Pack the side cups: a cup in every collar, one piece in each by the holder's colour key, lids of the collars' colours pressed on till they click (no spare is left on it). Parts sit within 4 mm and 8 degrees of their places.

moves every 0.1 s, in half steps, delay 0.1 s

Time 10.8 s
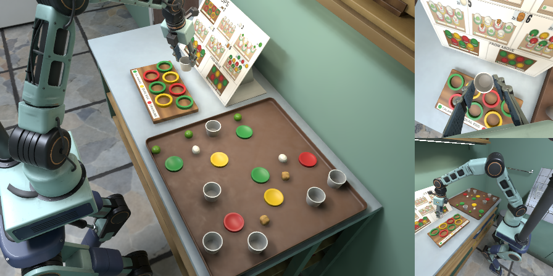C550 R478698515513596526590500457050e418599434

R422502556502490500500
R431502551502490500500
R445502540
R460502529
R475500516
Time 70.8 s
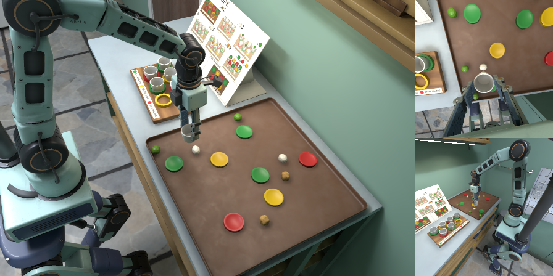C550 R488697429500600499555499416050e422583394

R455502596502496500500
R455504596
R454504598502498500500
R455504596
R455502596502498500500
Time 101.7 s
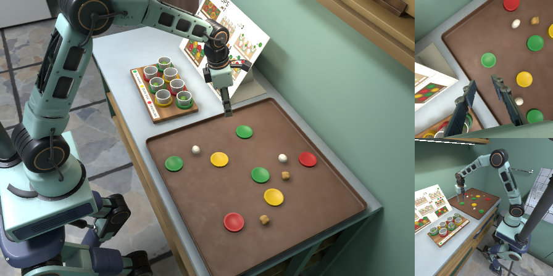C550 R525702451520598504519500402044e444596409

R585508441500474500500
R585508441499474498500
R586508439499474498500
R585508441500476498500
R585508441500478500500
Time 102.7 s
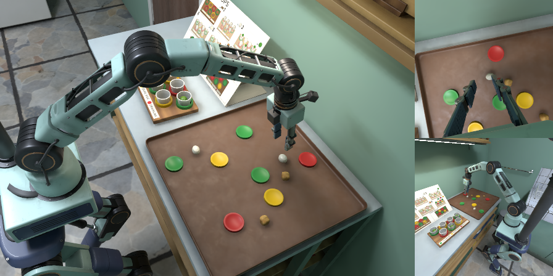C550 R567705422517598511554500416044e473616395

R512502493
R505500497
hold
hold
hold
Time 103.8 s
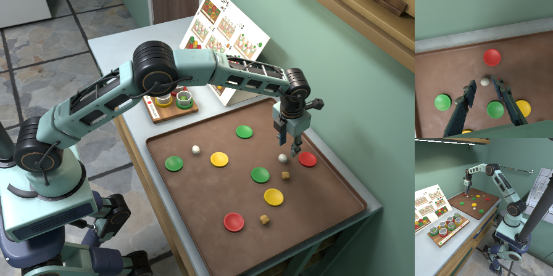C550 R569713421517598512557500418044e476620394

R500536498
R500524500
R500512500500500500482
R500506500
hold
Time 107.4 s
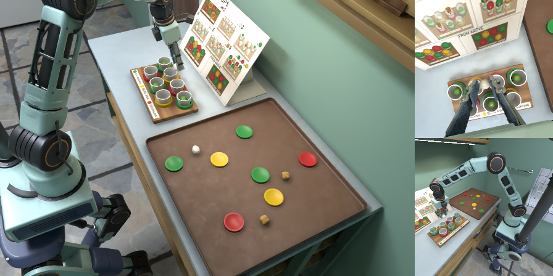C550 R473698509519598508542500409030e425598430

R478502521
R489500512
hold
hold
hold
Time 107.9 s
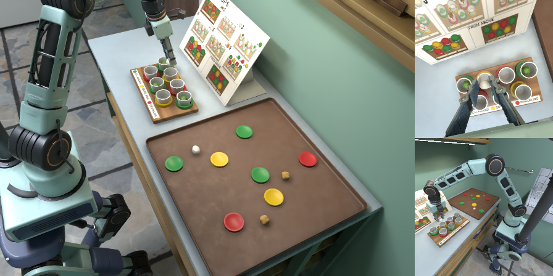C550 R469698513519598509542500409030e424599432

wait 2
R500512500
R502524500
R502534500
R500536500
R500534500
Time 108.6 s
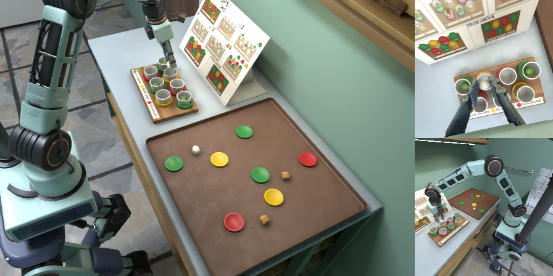C550 R469704513519598509542500409030e425601434

R500524500
R500516498
R500510498500500500510
R500506500
hold
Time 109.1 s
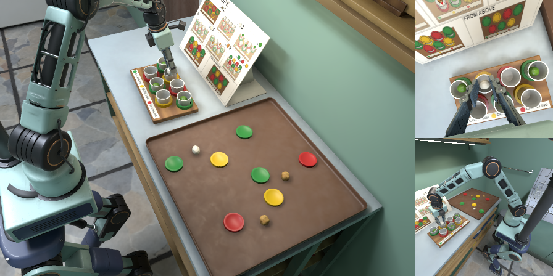C550 R469709513519598509542500409037e425602435

hold
hold
hold
hold
hold
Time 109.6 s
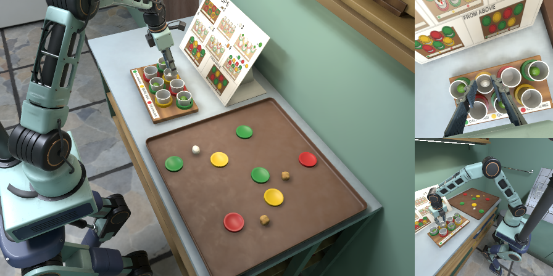C550 R469709513519598509542500409040e425602435

hold
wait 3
R500480498
R504462493500500500505
R512456470
R519462443500500502500
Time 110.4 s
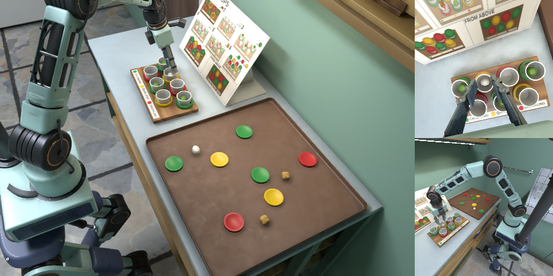C550 R470704512519598509542500409045e424599431

R527478420497500505500
R532494407496500507500
R535504404496500507500
R533506401496500507500
R531508403496500507500
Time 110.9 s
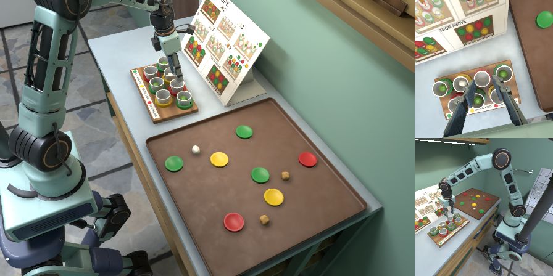C550 R478701488514599507542501409045e426591417

R533508401494500507500
R534508399494500507500
R533508401494500509500
R533508401496500509500
R534510399496500507500
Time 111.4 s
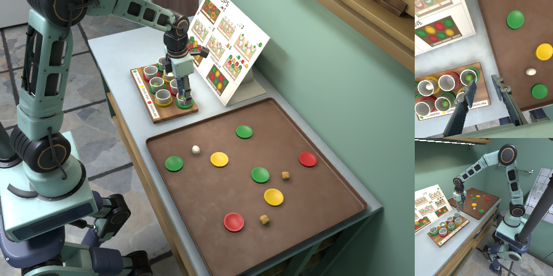C550 R486703462507600504543500410045e428588406

R533508401494500507500
R533508403494500507500
R530508413497500505500
R527506420497500503500
R520504437
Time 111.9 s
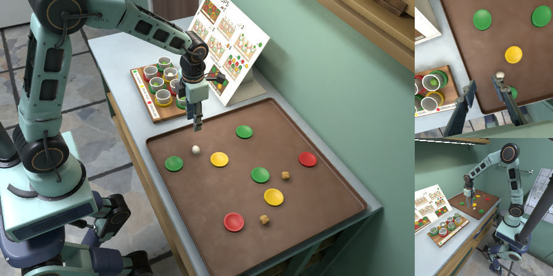C550 R495705436501600501543501410045e431587399

R516504454498502501500
R509504471
R505502487
hold
hold
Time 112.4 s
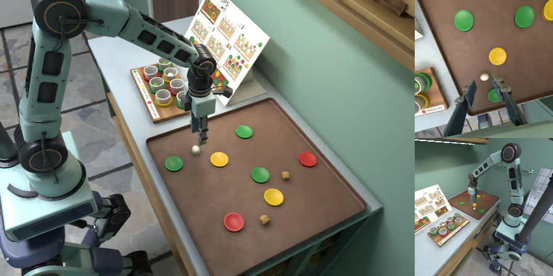C550 R498706427500600500542500409045e432587397

R500500500
hold
hold
R500514500
R498532500
R498548501
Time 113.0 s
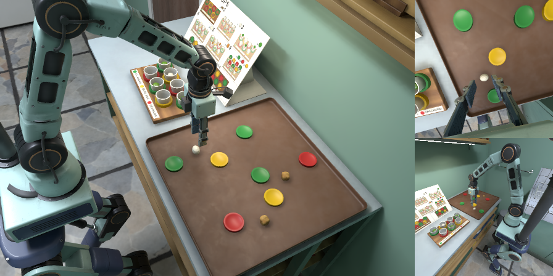C550 R498709427500600500542500409045e434588398

R500554500
R500548500
R500536500
R498522500
R498514500500500498481
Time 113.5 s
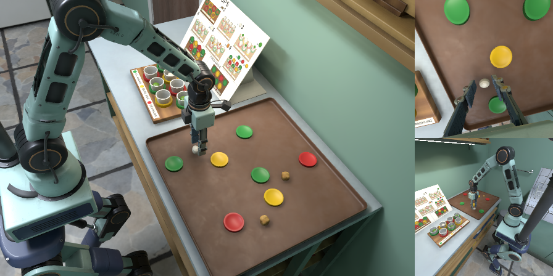C550 R498720427500600500542500409045e440591401

R500506500
R502502500
hold
R500502500
hold
R500502500500500500496
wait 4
R500480500
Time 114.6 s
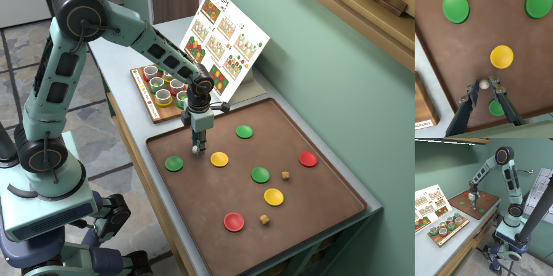C550 R498721427500600500542500409030e440591401

R500458500
R497434505
R492424516
R477424542500500502500
R463436565
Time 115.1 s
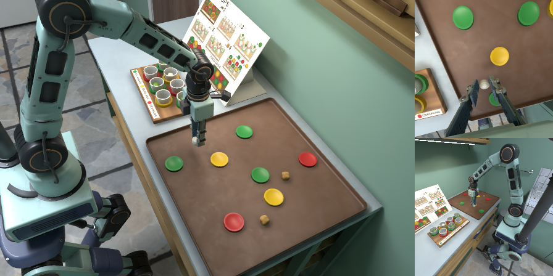C550 R496706429501600500542500409030e430586398

R452460583
R448482592
R445496595
R445498595
R445500595502502500500
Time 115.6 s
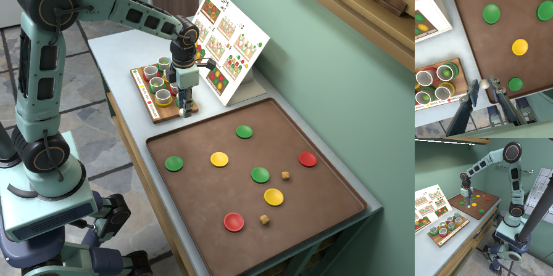C550 R483699453500600499542499409030e426586403

R445500595
R450500584
R456500575
R466500561
R474500545
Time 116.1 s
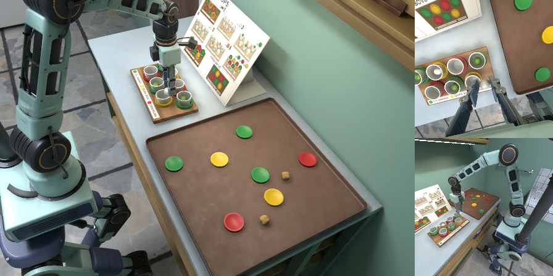C550 R470698476500600499541499409030e426589412

R483500525
R493500513
hold
R500500502
hold
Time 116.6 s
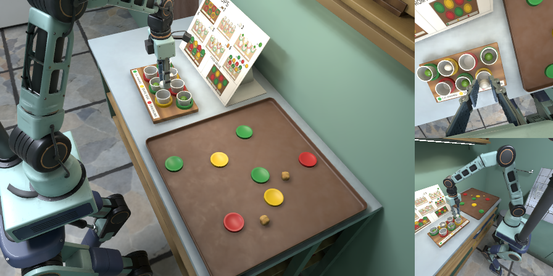C550 R467698481500600500541500409030e426590414

hold
hold
R498512500
R496524499
R496534501
R498538501
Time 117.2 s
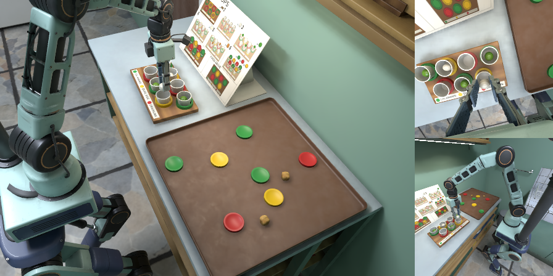C550 R466703481500600500541500409030e426591416

R498534500
R498526500
R500518500
R500512500500500500510
hold
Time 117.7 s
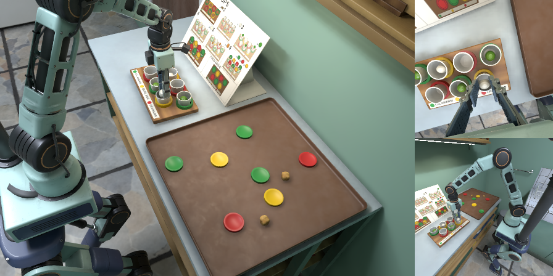C550 R466710481500600500541500409030e428592418

R500502500
hold
hold
hold
hold
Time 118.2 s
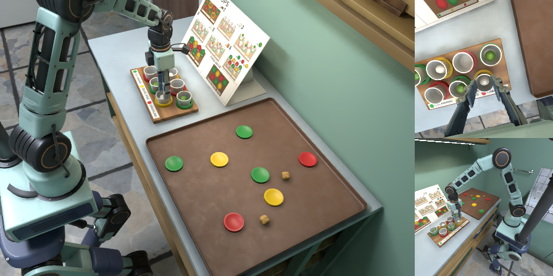C550 R466710481500600500541500409040e428592418

hold
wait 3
R500480498
R506460493
R520452472
R538460450500500498500
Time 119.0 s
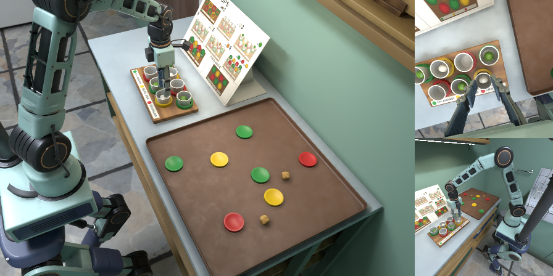C550 R467703478500600500541500409040e426590414

R552476426
R559492416500500498500
R564500411501502496500
R563502413501502494500
R564504411501500494500
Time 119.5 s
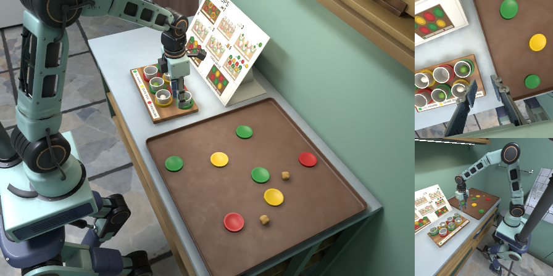C550 R483700456504600502541500409040e426586403

R564504411501500496500
R562504411501500496500
R562506411501500494500
R564504411500502494500
R564504411500502494500
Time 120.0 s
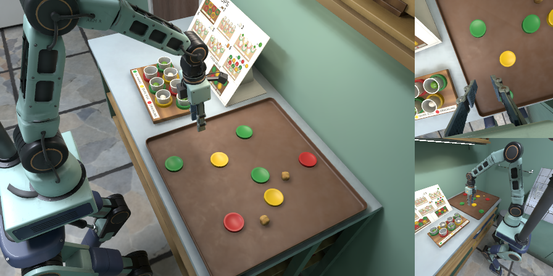C550 R501702432508600504540500409040e429585396

R564506411501500494500
R562506409501500494500
R564504411501500494500
R564504411501502494500
R562506409500502494500
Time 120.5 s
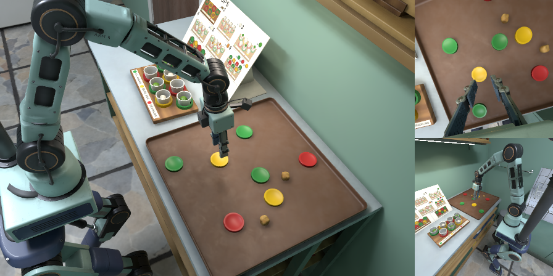C550 R518703407512599506540501408040e436587390

R562506411500500494500
R564504411501500494500e537516483
R563504413501502494500
R562504411501502494500
R562506411501500494500
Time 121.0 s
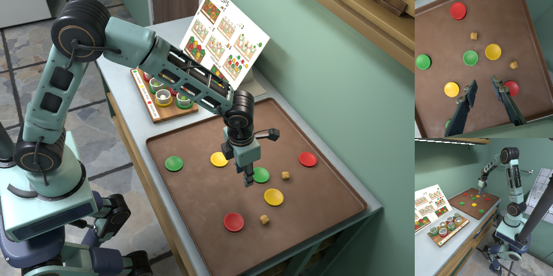C550 R535704383517598508539501408040e448592384

R556506419
R551504430499500496500
R541502442
R529502458
R517502475
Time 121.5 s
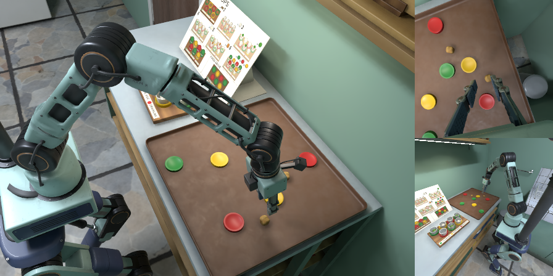C550 R547705365519598508540500408040e457599377

R509500488
hold
hold
hold
hold
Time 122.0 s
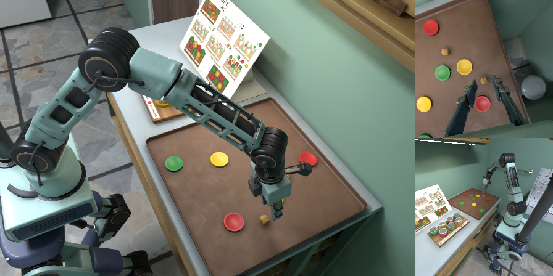C550 R549705364519598508540500408040e458600376

hold
R500516502500496500500
R497532503500492500500
R497550503500486500500
R497556503500484500500
R498552501500490500500
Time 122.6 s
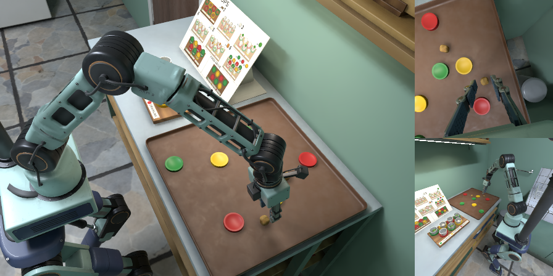C550 R548713365519598510547500412040e461603374

R500540500500496500500
R500524500
R500512500500500500478
R498506500
R500504500
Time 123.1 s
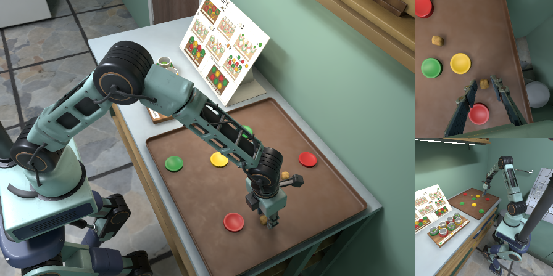C550 R548721365518598510550500413034e464605373

hold
hold
R500502500
R500502500500500500496
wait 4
R500480500
